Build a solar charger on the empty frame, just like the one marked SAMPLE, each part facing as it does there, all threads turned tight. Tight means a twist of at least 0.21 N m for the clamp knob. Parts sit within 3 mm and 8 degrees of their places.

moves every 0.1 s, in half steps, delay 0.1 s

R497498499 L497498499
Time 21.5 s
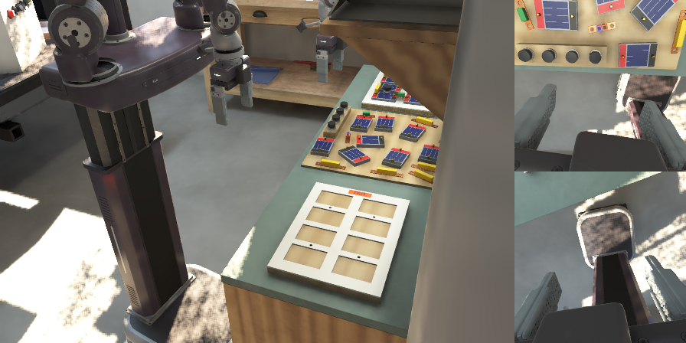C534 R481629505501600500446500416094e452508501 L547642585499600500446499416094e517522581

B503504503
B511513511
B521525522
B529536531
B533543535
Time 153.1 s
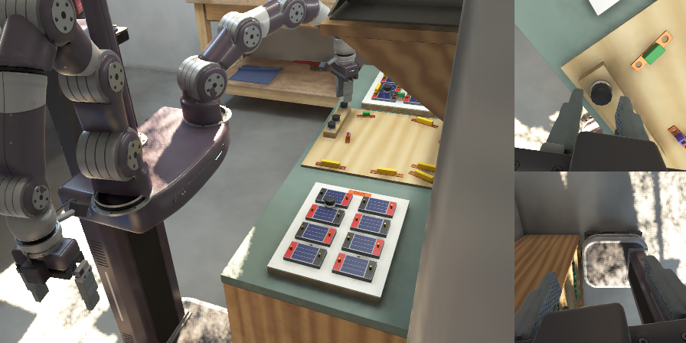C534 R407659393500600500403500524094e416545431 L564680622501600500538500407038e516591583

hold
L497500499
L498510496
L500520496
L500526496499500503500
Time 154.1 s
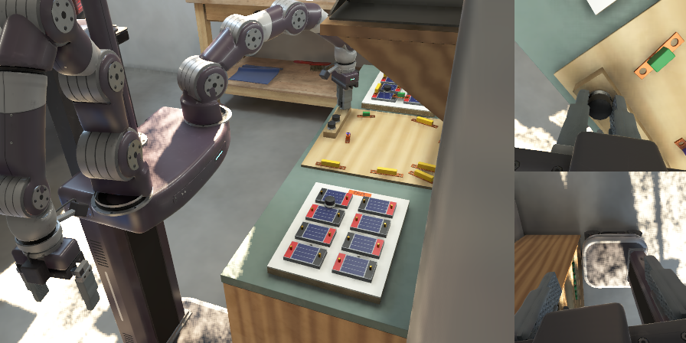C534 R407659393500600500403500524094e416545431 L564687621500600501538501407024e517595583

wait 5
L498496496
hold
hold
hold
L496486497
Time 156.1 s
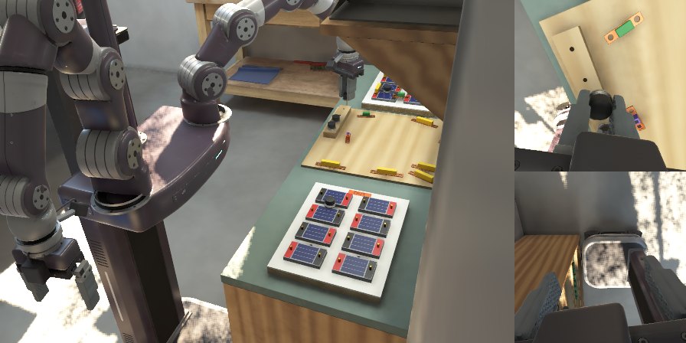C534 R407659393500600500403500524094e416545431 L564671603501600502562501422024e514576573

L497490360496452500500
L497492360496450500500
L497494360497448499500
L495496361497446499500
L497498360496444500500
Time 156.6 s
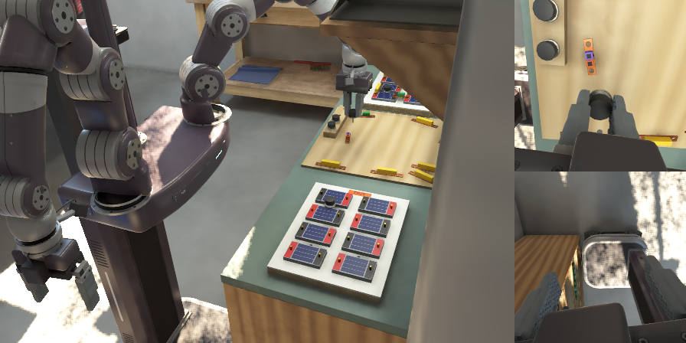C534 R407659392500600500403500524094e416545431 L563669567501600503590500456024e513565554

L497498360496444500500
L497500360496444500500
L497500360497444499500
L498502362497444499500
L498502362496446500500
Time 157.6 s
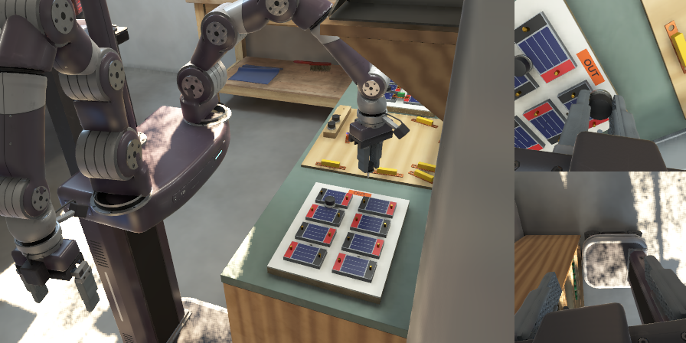C534 R407659392500600500403500524094e416545431 L561670496500600502587499548024e512566517

L499512404497464499500
L499514427497470499500
L499514453497478499500
L498512474497486499500
L499508489
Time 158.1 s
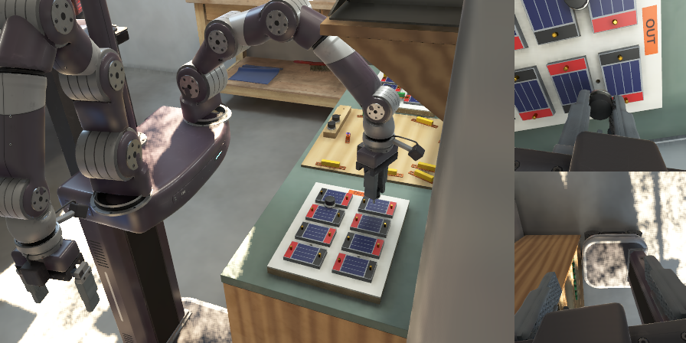C534 R407659392500600500403500524094e416545431 L560674477500600501571499570024e513573505

hold
hold
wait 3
L500498504
hold
hold
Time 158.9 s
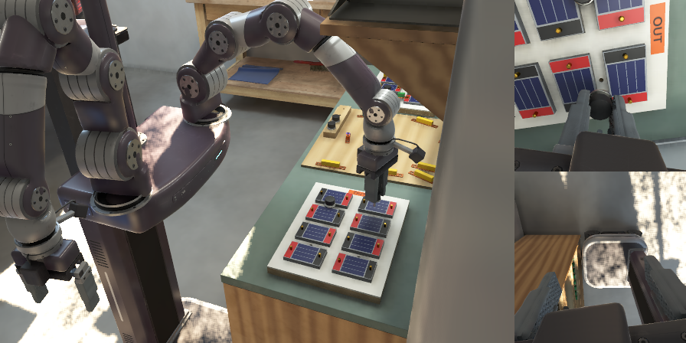C534 R407659392500600500403500524094e416545431 L560675476501600500571499571024e513574504

hold
L501514502
L502530504
L502538504
L501534502
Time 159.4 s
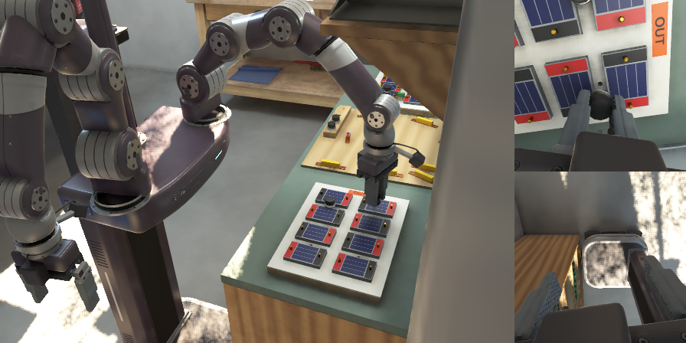C534 R407659392500600500403500524094e416545431 L561679476500600500571499571024e515576503

L498528501
L498522501
L499514503
L499508503
hold
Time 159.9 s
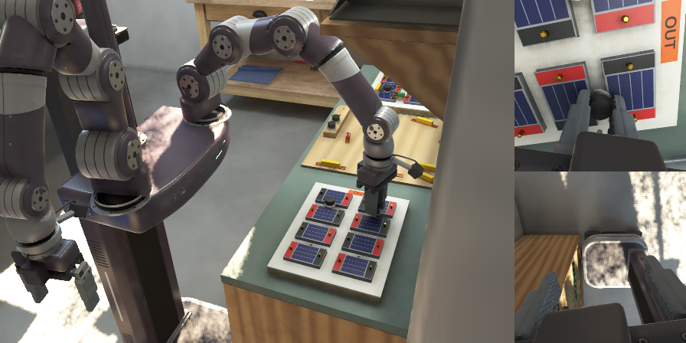C534 R407659392500600500403500524094e416545431 L561685476500600500571500571024e517580502

hold
L499500503502526499500
L499500503502558499500
L499500503502590499500
L499500503502610499500
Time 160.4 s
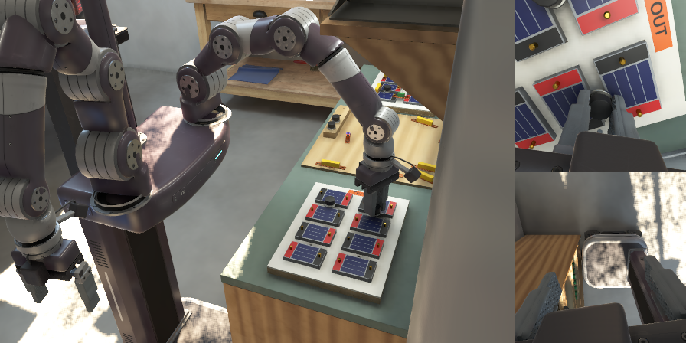C534 R407659392500600500403500524094e416545431 L561685476500600500587500549024e517581502

L499500503502620499500
L499500503502622499500
L499502503502624499500
L499502503502624499500
L499502503502624499500
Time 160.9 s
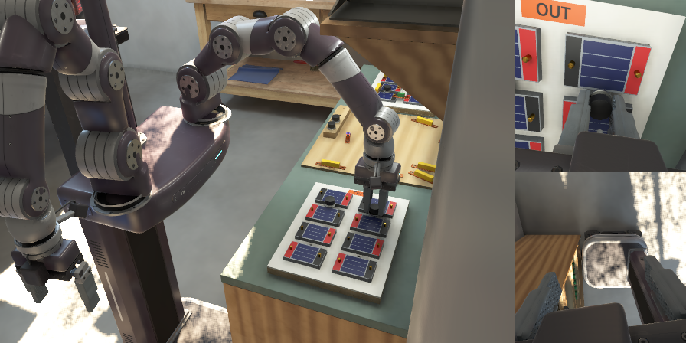C534 R406659392500600500403500524094e416545431 L561685476500600500584500446024e517581502

L499502503502624499500
L499502503502622499500
L499502503502622499500
L499502503502624499500
L499502503502624499500
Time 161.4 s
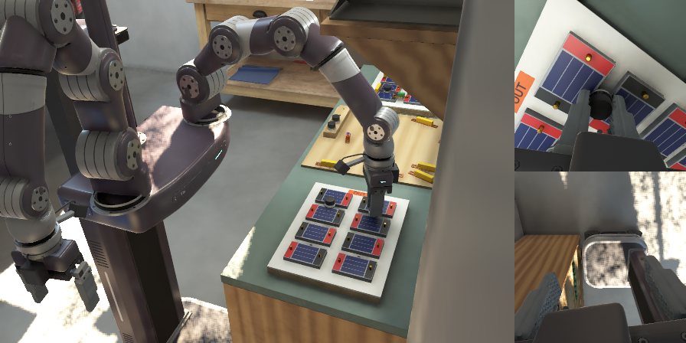C534 R406659392500600500403500524094e416545431 L561685476500600500489500401024e517581502

L499502503502622499500
L499502503504622498500
L499502503504624498500
L499502503503624496500
L499502503501624497500
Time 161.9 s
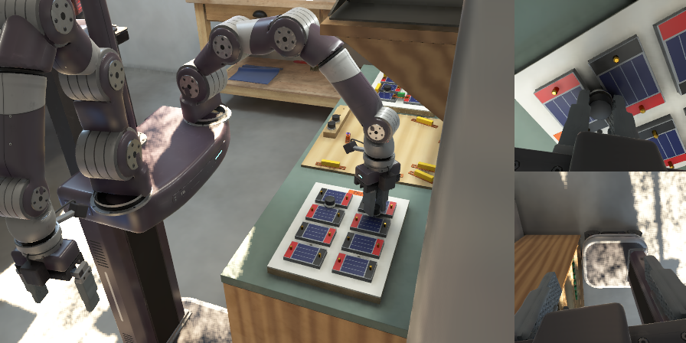C534 R407659392500600500403500524094e416545431 L561686476500600500406500466024e517581502

L499502503502624499500
L499502503504624498500
L499502503501622497500
L499502503502622499500
L499502503502624499500
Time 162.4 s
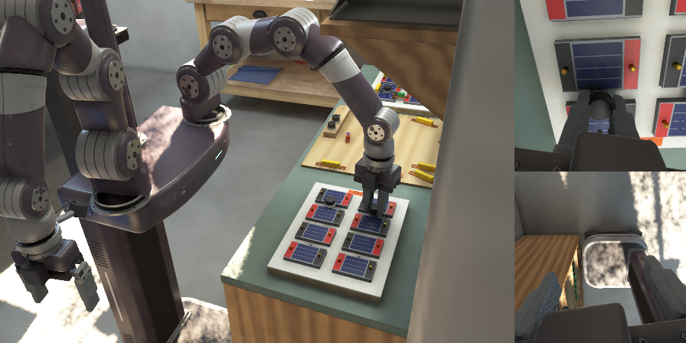C534 R406659392500600500403500524094e416545431 L561686476500600500428500569024e517581502

L499502503502624499500
L499502503502620499500
L499502503502600499500
L499502503502576499500
L499502503502544499500
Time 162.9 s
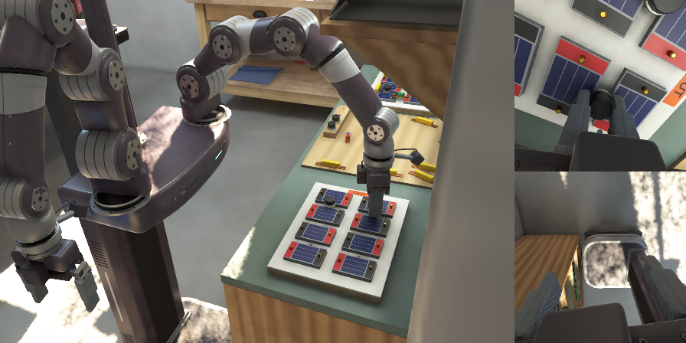C534 R406659392500600500403500524094e416545431 L561686476500600500520500598024e517581502

hold
hold
hold
L499498503500500500500
hold
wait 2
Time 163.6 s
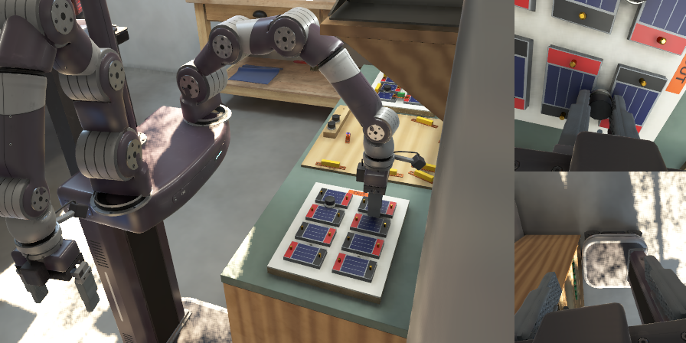C534 R407659392500600500403500524094e416545431 L561686476500600500533500594024e517581502

L499500503500474500510
L499500503500444500500
L499500503500416500500
L498498501500396500500
L498498501500386500500
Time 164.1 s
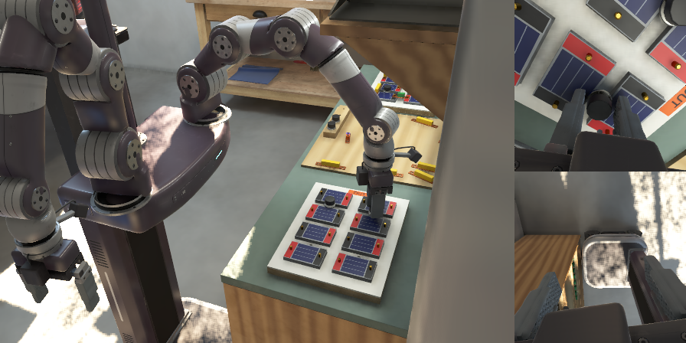C534 R407659392500600500403500524094e416545431 L561686476500600500488500599034e517581502

L499498503499386498500
L499498503499386498500
L499498503498384501500
L498498501498384501500
L499498503500386500500
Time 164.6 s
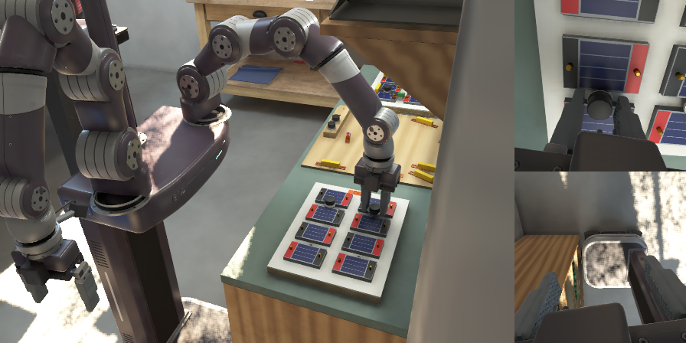C534 R407659392500600500403500524094e416545431 L561686476500600500408500540034e517581502

L498498501500386500500
L498498501497384499500
L498498501497384499500
L499498503498384501500
L499498503498386501500
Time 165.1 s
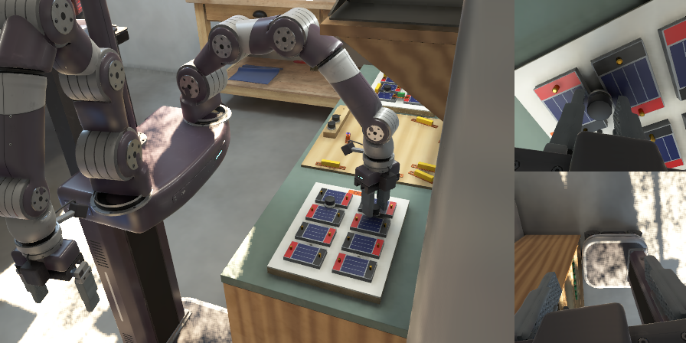C534 R407659392500600500403500524094e416545431 L561686476501600500419501441034e516581502

L499498503500386500500
L497498504500384500500
L496498502497384499500
L498498501497384499500
L499498503497386499500
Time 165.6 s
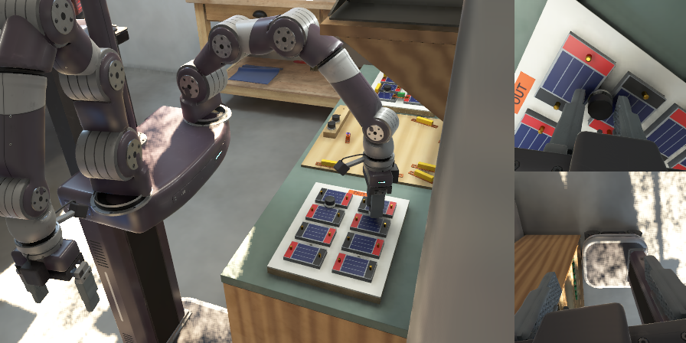C534 R407659392500600500403500524094e416545431 L561686476501600500510500400034e516581502

L499498503500386500500
L499498503500386500500
L500498500497384499500
L498500501497384499500
L499500503497386499500
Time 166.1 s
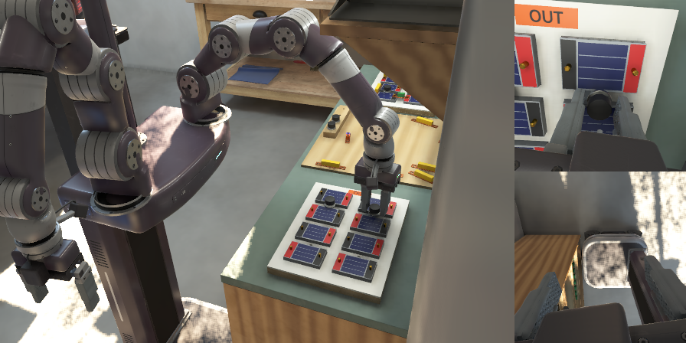C534 R407659392500600500403500524094e416545431 L561686476500600500591500458034e516581502

L499498503500386500500
L499498503500384500500
L498498501499388498500
L498498501497406499500
L498498501497434499478
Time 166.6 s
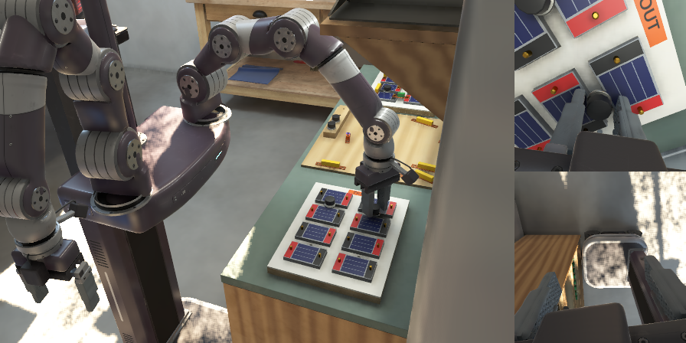C534 R407659392500600500403500524094e416545431 L561686476501600501584499555034e516581502

L499498503500486500500
L499498503502538499500
L499498503502580499500
L499498503502604499500
L499498503502614499500
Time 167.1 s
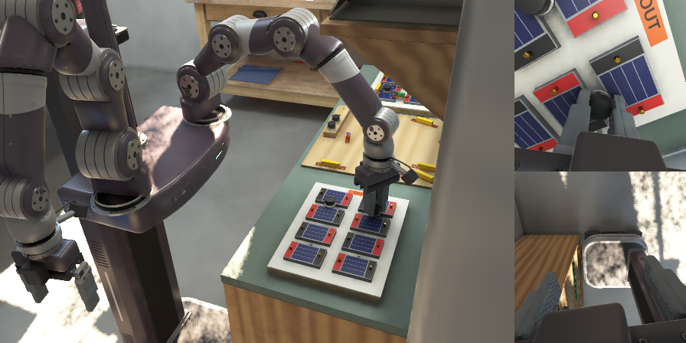C534 R407659392500600500403500524094e416545431 L561686476500600500593500538024e516581502

L499498503502614499500
L499498503502614499500
L499498503502616499500
L499498503502616499500
L499498503502616499500
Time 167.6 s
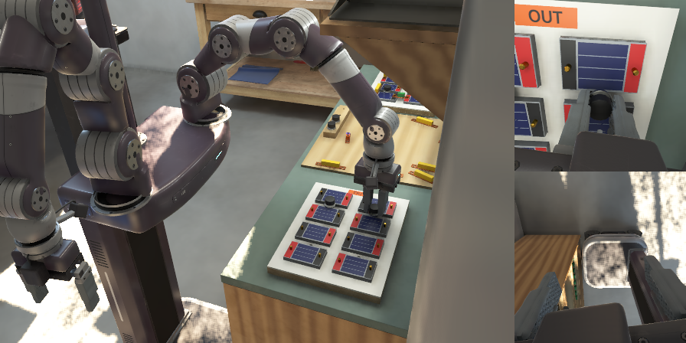C534 R407659392500600500403500524094e416545431 L561686476500600500579500439024e517581502

L499498503502614499500
L499498503502614499500
L499498503502616499500
L499498503502616499500
L499498503502616499500
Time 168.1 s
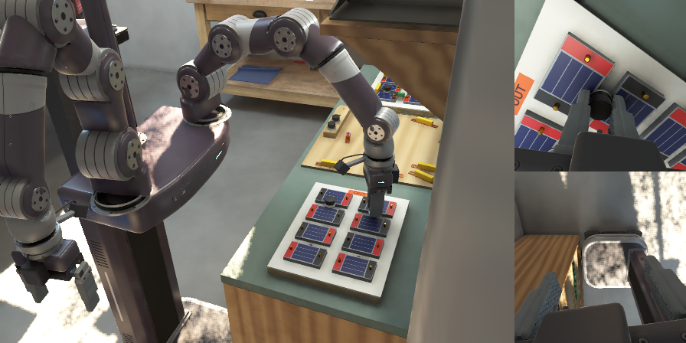C534 R407659392500600500403500524094e416545431 L561686476500600500488500401024e517581502

L499498503504614498500
L499498503504614498500
L499498503504616498500
L499498503503616496500
L499498503503616496500
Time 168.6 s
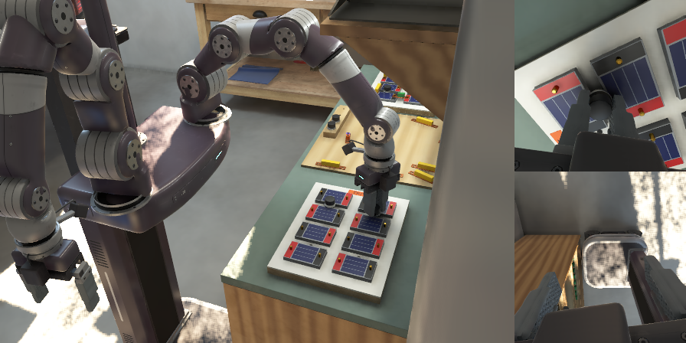C534 R407659392500600500403500524094e416545431 L561686476499600500408499460024e517581502

L499498503501616497500
L499498503501614497500
L499498503501614497500
L499498503501616497500
L499500503501616497500
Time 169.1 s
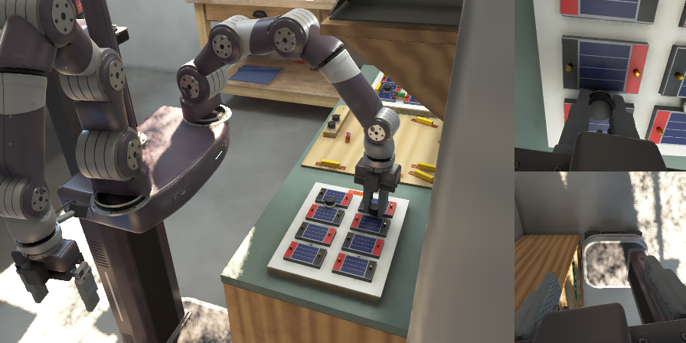C534 R407659392500600500403500524094e416545431 L561686476499600500419500559024e517581502

L499500503501614497500
L499500503501614497500
L499500503502612499500
L499500503502596499500
L499498503502572499500
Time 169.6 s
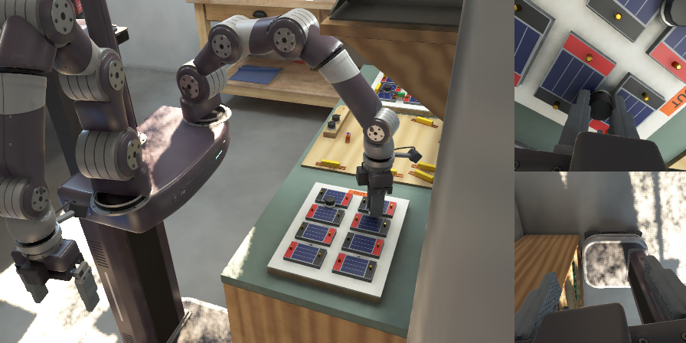C534 R407659392500600500403500524094e416545431 L561686476500600500508500600024e517581502

L499498503502540499500
hold
hold
hold
L499498503500474500510
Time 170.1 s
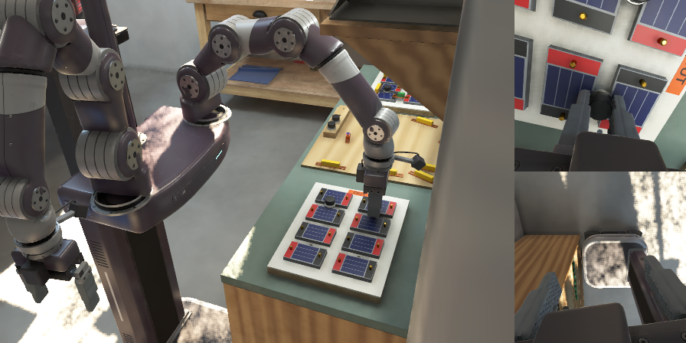C534 R407659392500600500403500524094e416545431 L561686476500600500532500595024e517581502

L499498503500446500500
L499498503500416500500
L498498501500396500500
L498498501499388498500
L499498503499386498500
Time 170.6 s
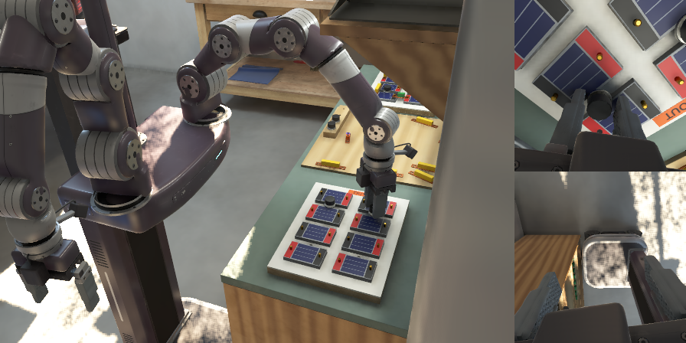C534 R407659392500600500403500524094e416545431 L561686476500600500468500595034e517581502

L499498503500384500500
L499498503500384500500
L498500501498386501500
L498500501497386499500
L499498503500384500500
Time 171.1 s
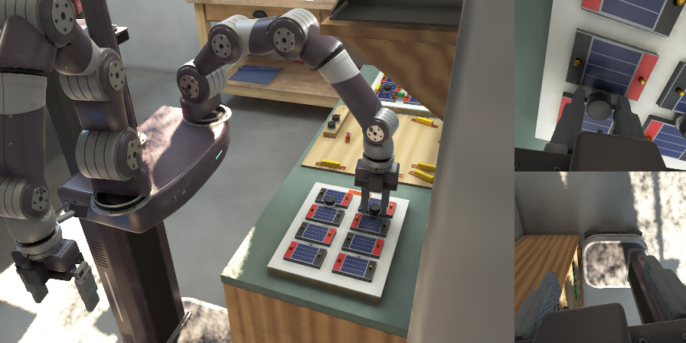C534 R407659392500600500403500524094e416545431 L561686476500600500402500521034e516581502

L499498503500384500500
L499498503497386499500
L498498501497386499500
L498498501498386501500
L499498503498384501500
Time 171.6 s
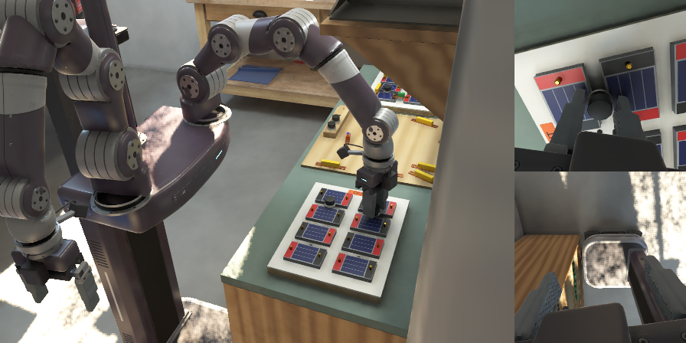C534 R407659392500600500403500524094e416545431 L561686476501600500433501426034e516581502

L499498503498384501500
L499498503499384498500
L498498501499386498500
L498498501497386499500
L498498501498386501500
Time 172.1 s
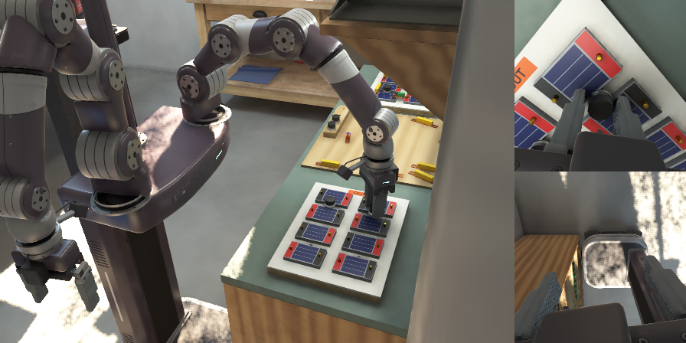C534 R407659392500600500403500524094e416545431 L561686476501600501529500404034e516581502

L499498503498384501500
L499498503497384499500
L499498503499386498500
L498498501500386500500
L498500501498384501500
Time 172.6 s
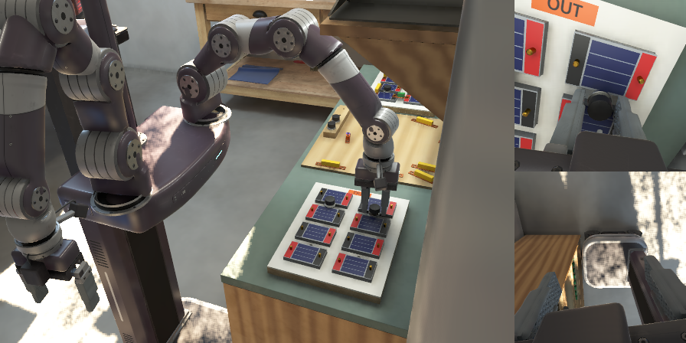C534 R407659392500600500403500524094e416545431 L561686476501600501597500477034e516581502

L499500503497384499500
L499498503499388498500
L498498501499406498500
L498498501500434500478
L499498503500486500500
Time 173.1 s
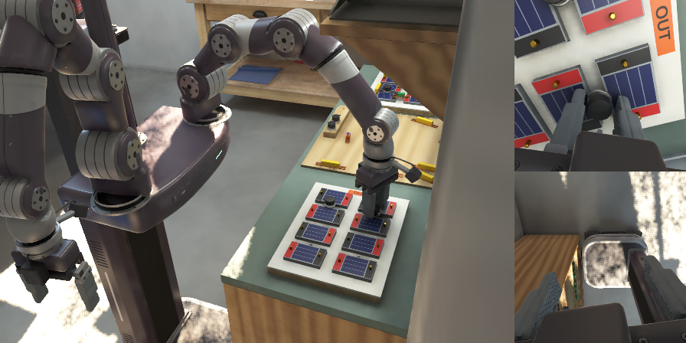C534 R407659392500600500403500524094e416545431 L561686476501600501576499565029e516581502

L499498503500538500500
L499498503500580500500
L499498503500604500500
L499498503500614500500
L499498503502614499500
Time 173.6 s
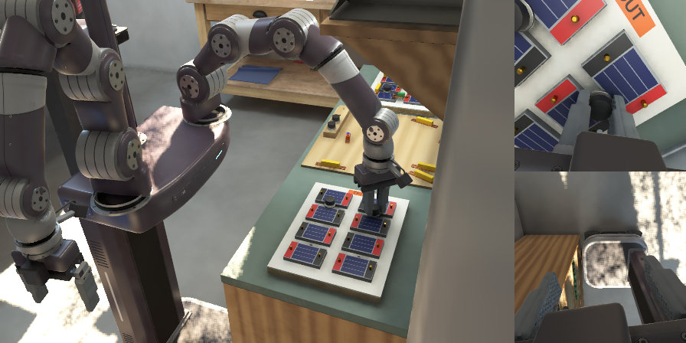C534 R407659392500600500403500524094e416545431 L561686476501600500598499517024e516581502

L499498503502614499500
L499498503502616499500
L499498503502616499500
L499498503502616499500
L499498503502616499500
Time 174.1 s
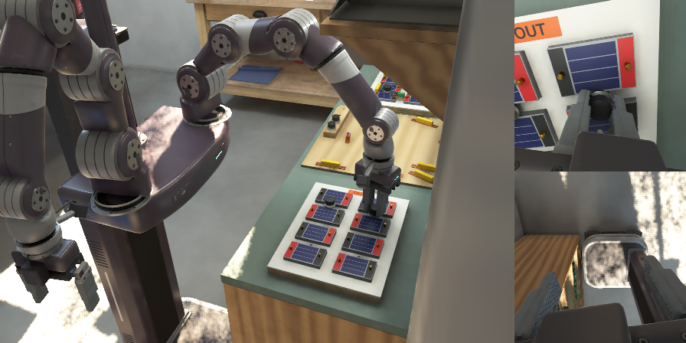C534 R407659392500600500403500524094e416545431 L561686476500600500565500424024e516581503

L499498503502616499500
L499498503504614498500
L499498503504614498500
L499498503504616498500
L499498503504616498500
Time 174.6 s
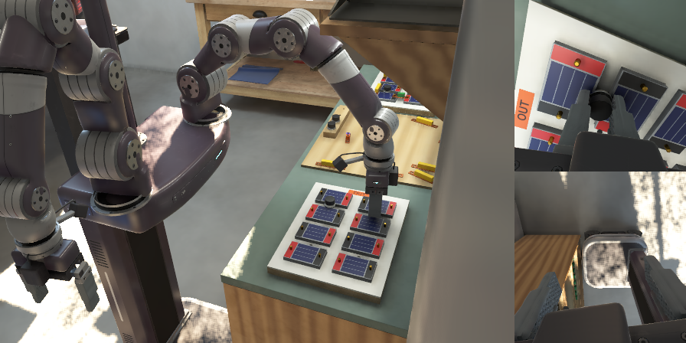C534 R407659392500600500403500524094e416545431 L561686476500600499468500405024e516581503

L499498503504616498500
L499498503504614498500
L499498503504614498500
L499498503504616498500
L499498503503616496500
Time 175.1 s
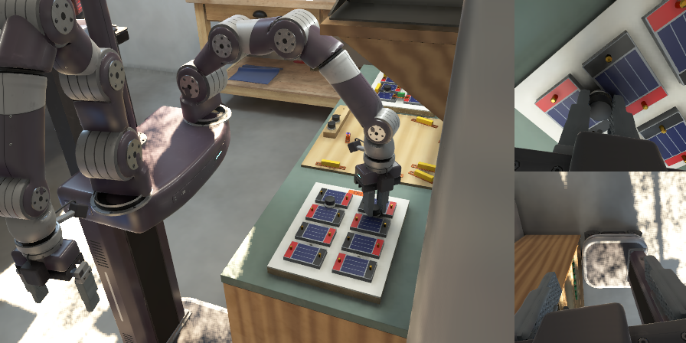C534 R407659392500600500403500524094e416545431 L561686476499600500402499480024e517582502

L499498503501616497500
L499498503501614497500
L499498503501614497500
L499498503501616497500
L499498503501616497500
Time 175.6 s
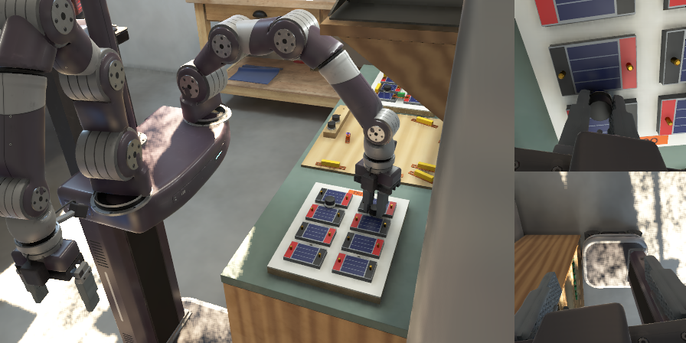C534 R407659392500600500403500524094e416545431 L561686476500600501433499574024e517582502

L499498503502614499500
L499498503500612500500
L499498503500594500500
L499498503502572499500
L499498503502540499500
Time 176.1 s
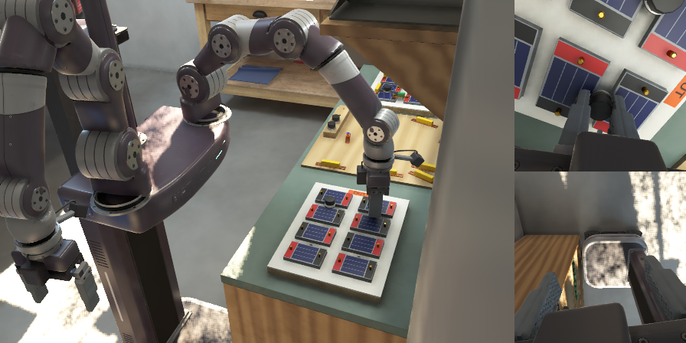C534 R407659392500600500403500524094e416545431 L561686476500600500521500598024e517582502

hold
hold
L499498503500474500510
L499498503500446500500
L499498503500418500500
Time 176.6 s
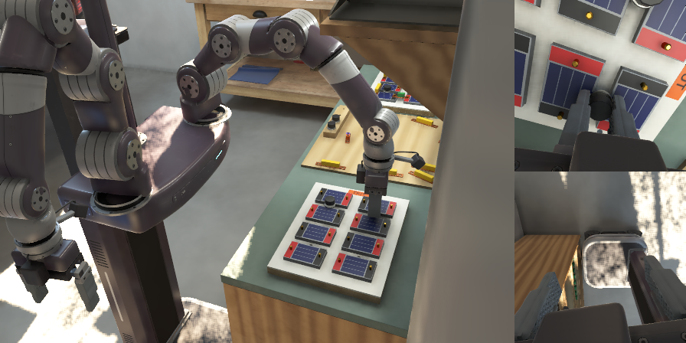C534 R407659392500600500403500524094e416545431 L561686476500600500520500598034e517582502

L499498503499398498500
L498498501499386498500
L498498501500384500500
L499500503500384500500
L499500503500386500500
